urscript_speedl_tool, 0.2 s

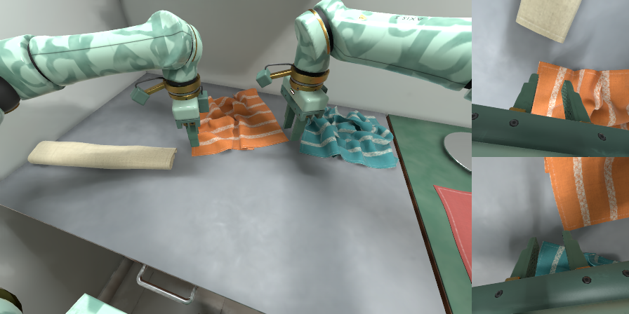R 138 310 348, 0 100 -1, -21 1 98, 36. L -105 325 343, -1 100 -1, -17 0 99, 36. Base. Head 18 50. Camera 1158, 0 77 64, 100 0 0

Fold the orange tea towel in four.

speedl(in_tool([0.004, 0.049, 0.037, 0.00, 0.00, -0.10]), a=5) # right
rq_move(171) # right
speedl(in_tool([-0.006, 0.004, 0.021, -0.04, 0.00, -0.07]), a=5) # left
rq_move(172) # left
set_base([0.000, 0.000, 0.00])
set_head([0.00, 0.00])
